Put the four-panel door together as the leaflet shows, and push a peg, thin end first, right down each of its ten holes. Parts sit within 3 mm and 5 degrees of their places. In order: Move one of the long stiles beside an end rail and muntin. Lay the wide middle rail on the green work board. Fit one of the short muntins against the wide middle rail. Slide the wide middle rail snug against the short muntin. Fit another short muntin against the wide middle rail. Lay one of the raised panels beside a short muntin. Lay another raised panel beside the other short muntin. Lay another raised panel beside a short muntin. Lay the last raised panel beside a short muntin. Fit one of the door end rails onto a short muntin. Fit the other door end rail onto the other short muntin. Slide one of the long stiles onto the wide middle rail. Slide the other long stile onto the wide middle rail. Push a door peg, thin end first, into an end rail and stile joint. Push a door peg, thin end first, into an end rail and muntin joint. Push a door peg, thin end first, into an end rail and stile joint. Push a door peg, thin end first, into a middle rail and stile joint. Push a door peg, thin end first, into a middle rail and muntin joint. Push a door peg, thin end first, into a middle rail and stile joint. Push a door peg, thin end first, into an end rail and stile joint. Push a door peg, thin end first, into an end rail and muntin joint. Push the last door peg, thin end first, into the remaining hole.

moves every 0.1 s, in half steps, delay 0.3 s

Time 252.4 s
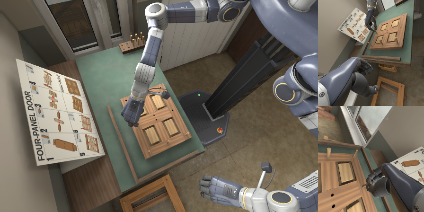C567 R492683308498600496460495408000t515538624i524555626m506550625r490541561l479540555e513635413 L566671244500600500594500465045t514483625i521422626m504423626r487422622l472420609e664623253

hold
Rt501502500i500498500
Rt500499500i500499500
Rt500498500i500501500m500502500
Rt500497500i500503500m500503500
Rt500496500i500505500m500505501
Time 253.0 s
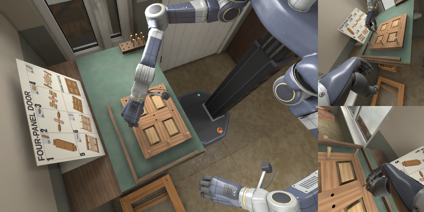C567 R492684308498600496460495408000t515538624i524556626m506550625r490541561l479540555e513635412 L566671244500600500594500465045t514483625i521422626m504423626r487422622l472420609e664623253

Rt500492500i500508499m500513500r500500501l500500501
Rt500494500i499507499m500513500r500500502l500500502
Rm500509500l500499502
Rr500500502l500499503
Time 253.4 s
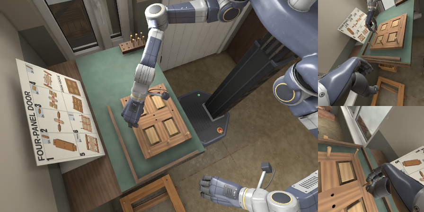C567 R492685308498600496460496408005t515535624i525558626m506552625r490541561l479540555e513635412 L566671243500600500594500465045t514483625i521422626m504423626r487422622l472420609e664623253

Rt500499500r500500502l500500502
R502494503r500500502
R502488503r500500502l501500501
R500478503e496484498
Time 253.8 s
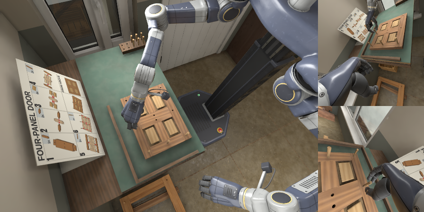C567 R492685308498600496460496408020t515530624i524565625m506565625r490541563l478539557e513635412 L566671243500600500594500465045t514483625i521422626m504423626r487422622l472420609e664623253

R500466503e495476497
R499462521500498500500
R498466555500496500500
R493474585500494500500
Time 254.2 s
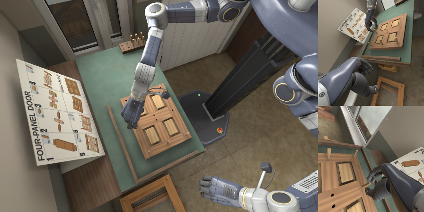C567 R492683308499600496460495408021t515529624i524565625m506565625r490541565l479539559e513634413 L566671243500600500594500465045t514483625i521422626m504423626r487422622l472420609e664623253

R492480599500492500500e509498588
R494486605502492499500
R494486605502492499500
R492488606502492499500
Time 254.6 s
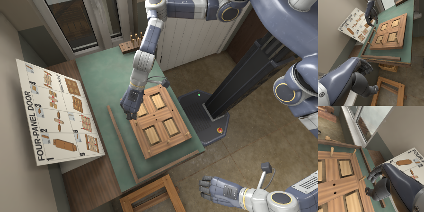C567 R492675318498600496463495407021t515529624i524565625m506565626r490541565l479539559e513632423 L566671243500600500594500465045t514483625i521422626m504423626r487422622l472420609e664623253

R492494606502492499500e535506582
R492496606502492499500e540504578
R494498607502492499500e543510570
R492500606502492499500e547510565
